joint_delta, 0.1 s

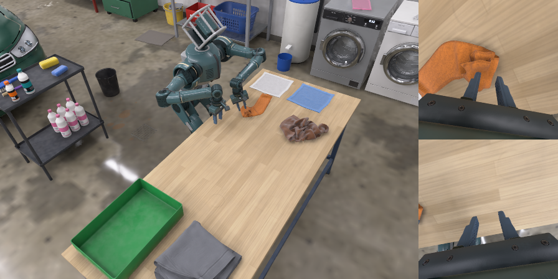R joints 122 73 -110 114 -77 96 -140, 387 -343 144, 1 0 -100, 0 -100 0, 42. L joints 98 -2 -100 92 90 -90 53, 391 -65 50, 15 17 -97, -65 -73 -23, 31. Torso joints 288. Base. Camera 1217 -1493 1350, -45 57 -69, 81 58 -4

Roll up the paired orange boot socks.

L496500496498496504499500 B500500500
